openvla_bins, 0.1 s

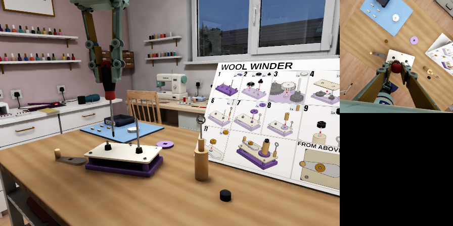R -161 -104 569, 4 98 22, 98 0 -18, 31. Base. Camera 270, -4 -97 -22

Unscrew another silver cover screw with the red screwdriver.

126 129 127 129 158 135 0 128 128 128
